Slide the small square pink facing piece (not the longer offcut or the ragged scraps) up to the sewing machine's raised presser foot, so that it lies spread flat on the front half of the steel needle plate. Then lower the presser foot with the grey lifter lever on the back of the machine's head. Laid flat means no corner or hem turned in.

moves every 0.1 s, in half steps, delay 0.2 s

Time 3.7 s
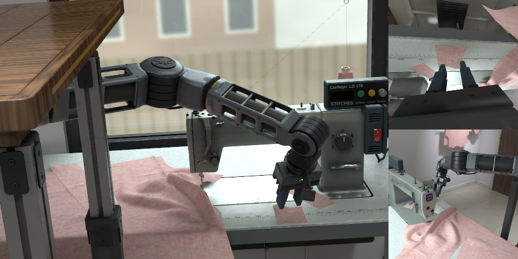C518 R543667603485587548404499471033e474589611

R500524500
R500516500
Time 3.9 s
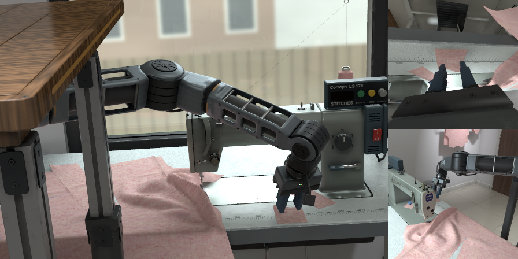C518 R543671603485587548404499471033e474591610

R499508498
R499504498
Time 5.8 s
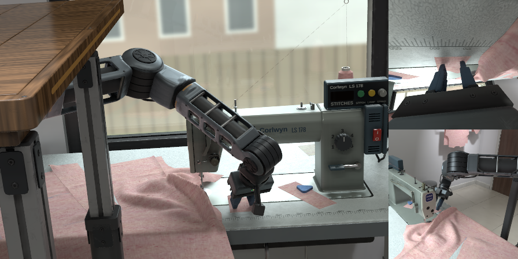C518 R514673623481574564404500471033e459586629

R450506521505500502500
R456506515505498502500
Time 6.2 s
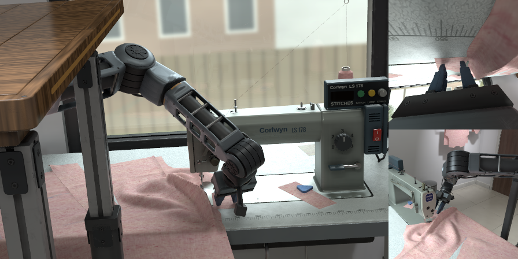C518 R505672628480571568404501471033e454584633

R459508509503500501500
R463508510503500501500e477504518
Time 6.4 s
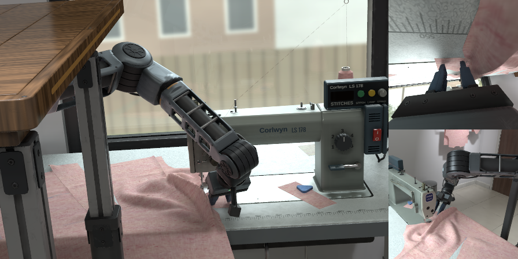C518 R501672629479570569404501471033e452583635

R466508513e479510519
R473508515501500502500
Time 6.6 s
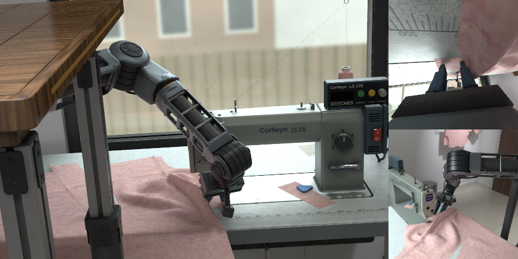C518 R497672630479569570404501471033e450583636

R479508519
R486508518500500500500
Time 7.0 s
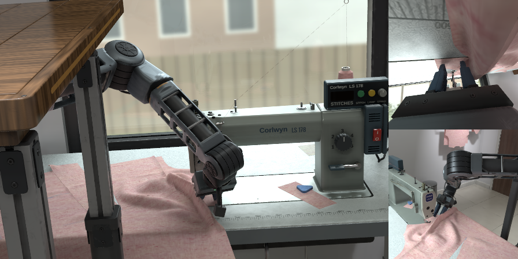C518 R494672633479568570404500471033e447583638

R492508518
R494508511
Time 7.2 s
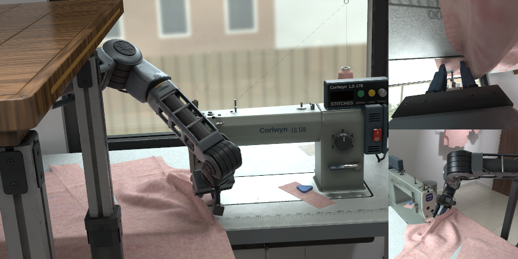C518 R493672635479568570404500471033e446582639

R494508507
R495508504
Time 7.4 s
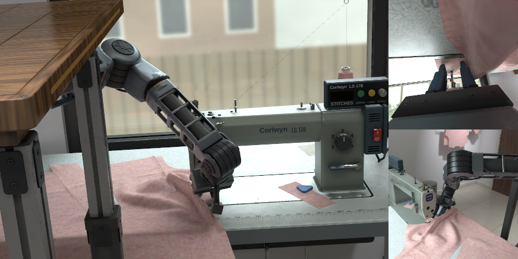C518 R493672636479568570404500471033e445582640

hold
hold
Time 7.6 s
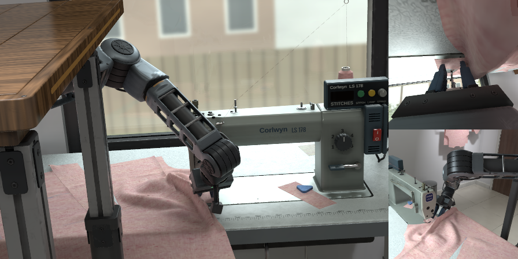C518 R493672637479568570404500471033e445582640

R496504500
R497498497
R496486489497502497500
R495468481495504493500
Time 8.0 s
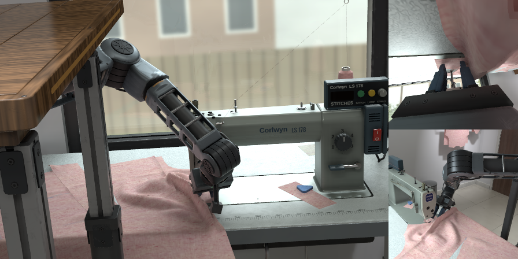C518 R492672636479568570404500471033e445582640

R492446469491506488500
R489434461485510484467
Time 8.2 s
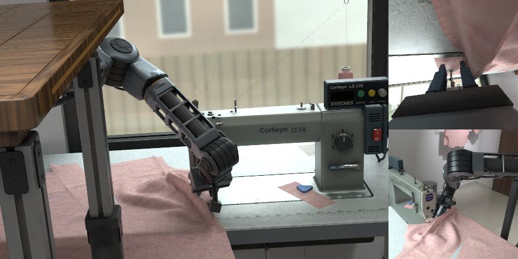C518 R492668634482570569404503473033e443580641

R477434464482516481500
R465442475479518478500
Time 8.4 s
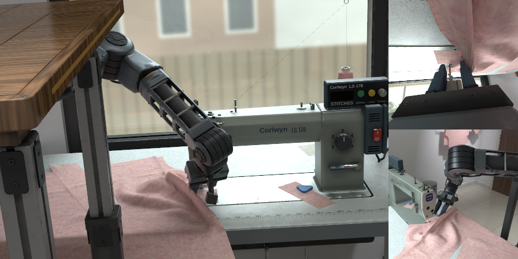C518 R491663631488574566403506475033e439574643

R451454491478518476500
R444468504478518476500
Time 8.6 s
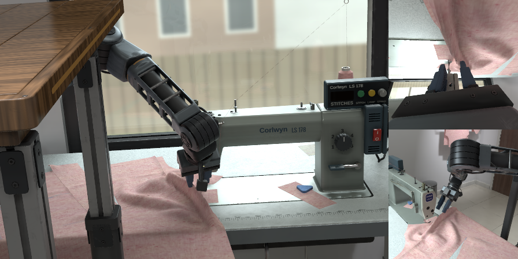C518 R486656628501581559403514482033e430569647

R441476514478518476500
R445480519478518476500
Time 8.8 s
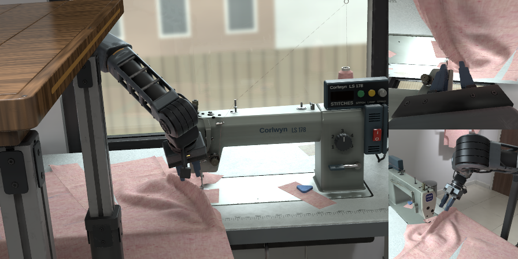C518 R480653629512585552403521488015e416565651

R456486530478518476500
R468490540477520474500
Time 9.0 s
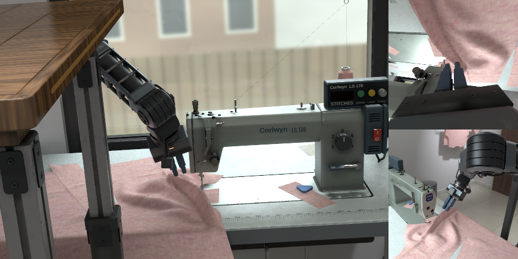C518 R475651631522587543405529492000e400563654

R480494548477520474500
R486496553478518476500
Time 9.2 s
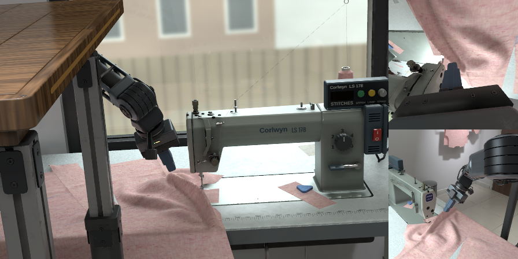C518 R472650636533588534407537496000e383564654

R490498557478518476500
R492498557477520474500
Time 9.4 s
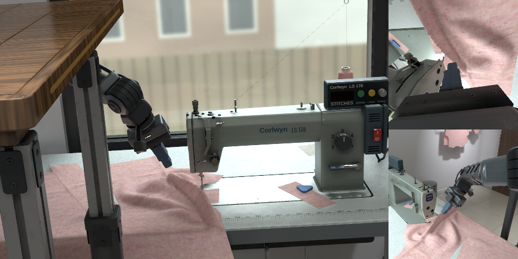C518 R471650642543587524410544498000e369566653

R496496555477520474500
R503496557477518474500e456514485
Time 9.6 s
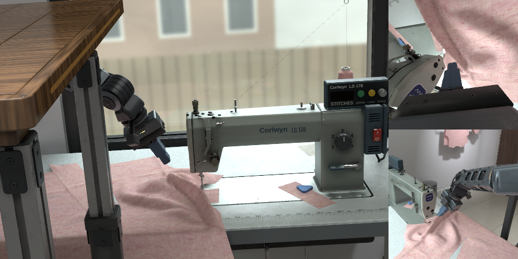C518 R470651646550585516414550500000e359568651

R513496557477518474500e467536493
R520496559480518476500e477580500
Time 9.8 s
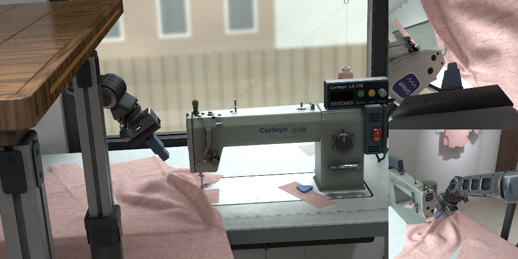C518 R471650653558581505419558501000e353569649

R523496553481518477500e484614502
R521498543481516479500e494618500
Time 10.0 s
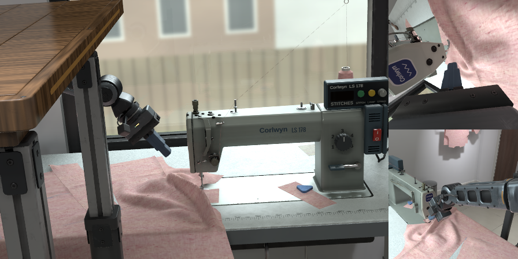C518 R473650659565576495424565501000e351576649

R516498530487512483500
R511496517492508490500
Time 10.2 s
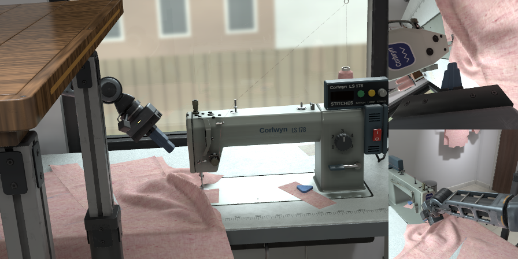C518 R475650665571568483431572500000e350589649

hold
R502498499
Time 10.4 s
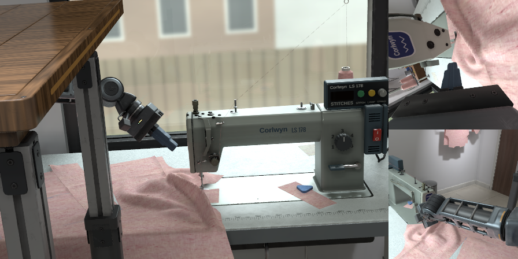C518 R476650667572566481432574500000e350595649

hold
hold
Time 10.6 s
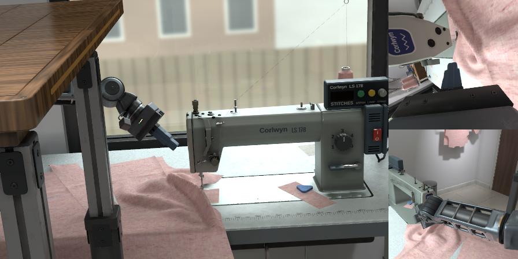C518 R476650667572566480432574500000e350596649

hold
hold
R503498497
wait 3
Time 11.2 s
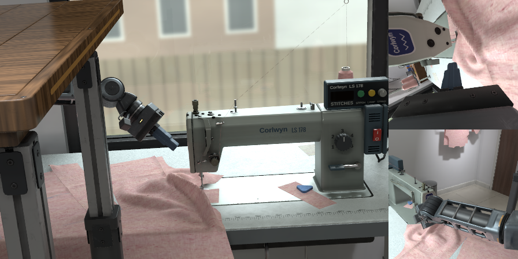C518 R477651667572566480432574500000e351596649

R510496498
R522494496
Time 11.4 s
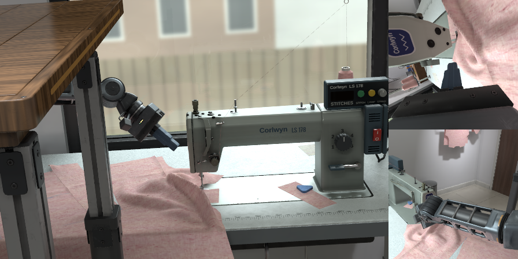C518 R477651667572566480432574500000e351596649

R536492495
R545492494
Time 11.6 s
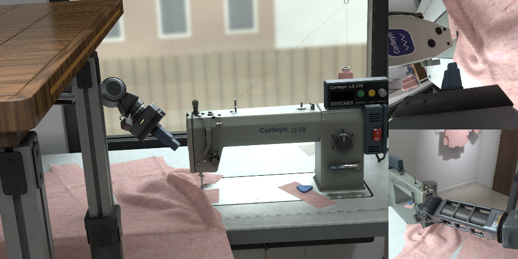C518 R479650666572566480432574500000e353595650

R549492494
R543494494
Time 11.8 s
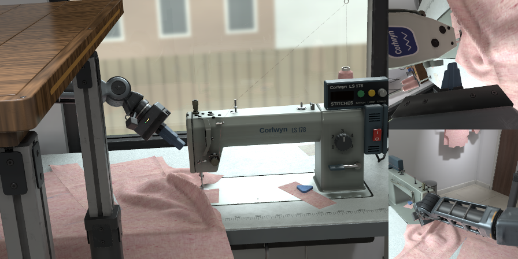C518 R483650666572566480432574500000e357595651

R535494497
R527496498
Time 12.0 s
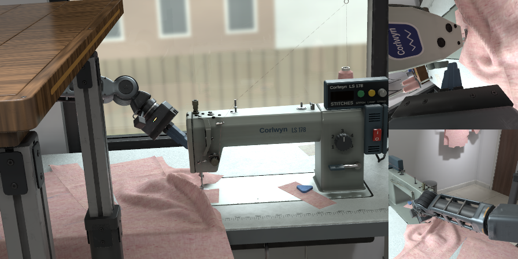C518 R488649665572566480432574500000e361594653

R523496498
R529496497
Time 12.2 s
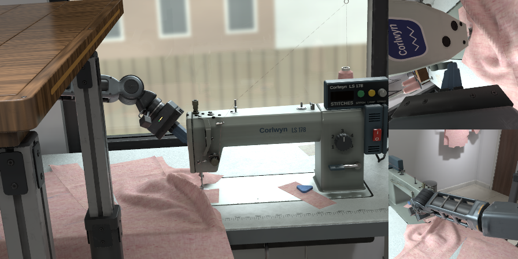C518 R490649665572567480432573500000e363594653

R536494499
R542494499500498496500
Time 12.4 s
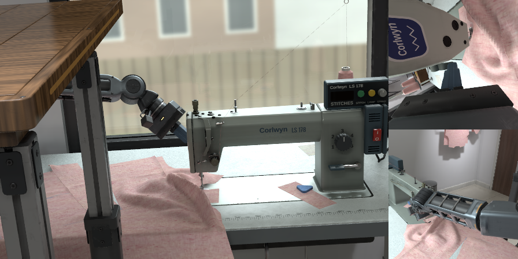C518 R491650665571567479431573500000e364594654

R536490499
R523490498
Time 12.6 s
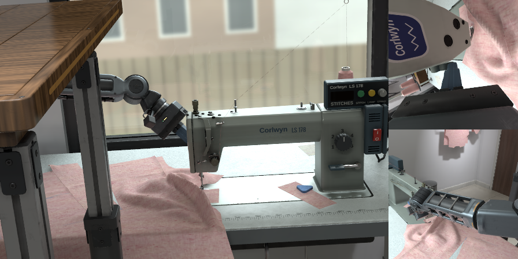C518 R494650665571567480431573500000e367594654

hold
hold
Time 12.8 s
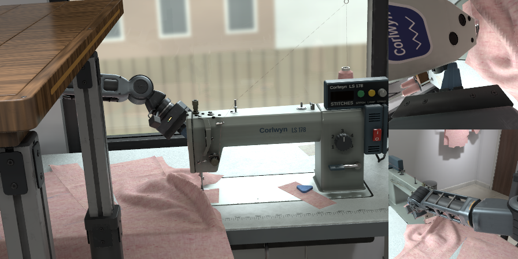C518 R496650666571567480431573500000e369594655

R500490496
R490490495500500496540
R469488497500500496540
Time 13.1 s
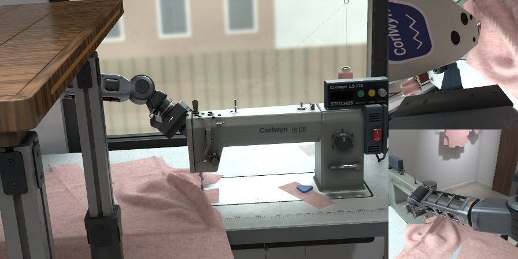C518 R496650666571567480431573500000e369594655

R448490499499500498540
R434494500497500499540e440502483
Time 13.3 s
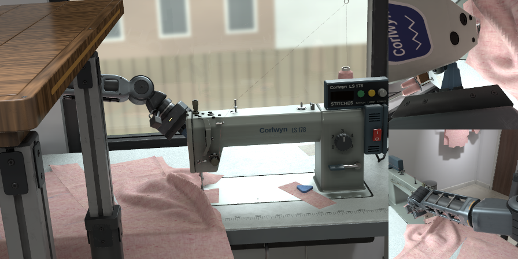C518 R495649665572566480432574501000e366594654

R425492501500500500540
R423484500500500500540
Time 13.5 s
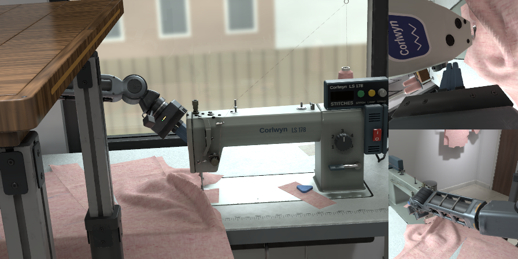C518 R487649666573566480433574500016e359594652

R425478499500500500540
R429472499500500500540
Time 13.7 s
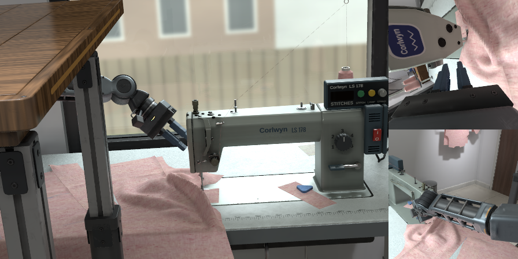C518 R479648666573566480433574500034e352594650

R434470500500500500540
R451476500500500500540
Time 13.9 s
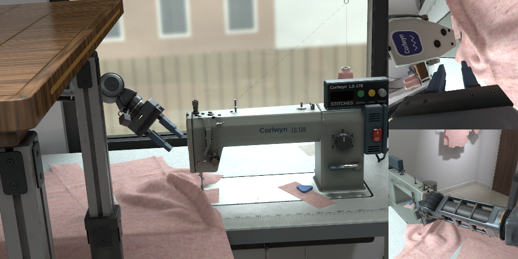C518 R473646666573566480433574500047e345593646

R470486501500500500533e475512484
R487492499
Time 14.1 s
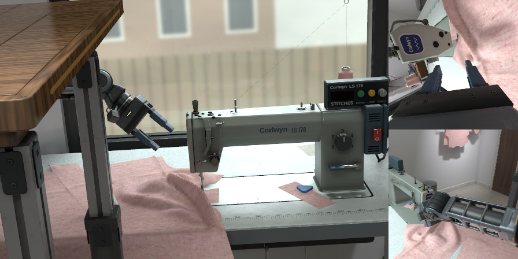C518 R466643666573566481433574500065e340592644

hold
hold
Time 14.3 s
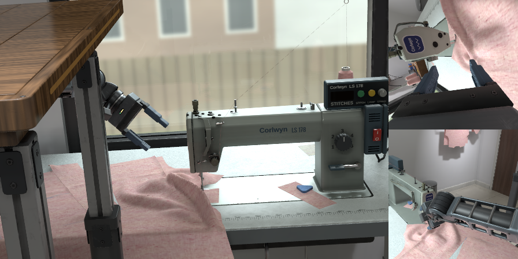C518 R464642666573566481433574500083e338594643

hold
hold
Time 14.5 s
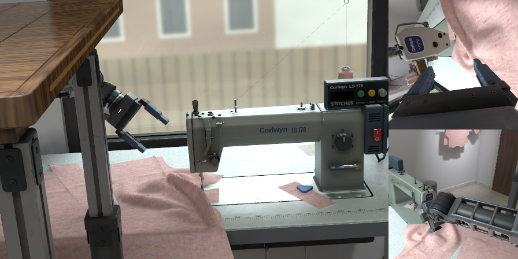C518 R463642666573566481433574500094e338594643

hold
R502496499
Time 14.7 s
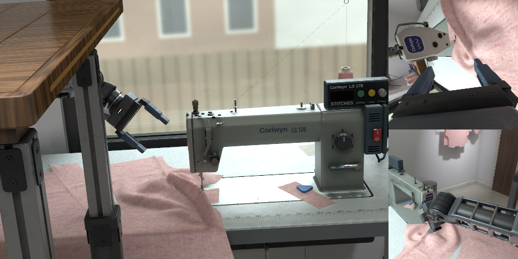C518 R463642666573566481433574500094e338594643

hold
R502496499
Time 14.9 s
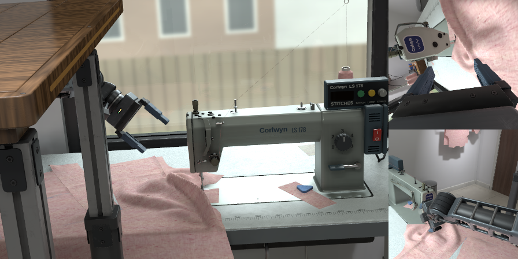C518 R463642666573566481433574500094e338594643

hold
hold
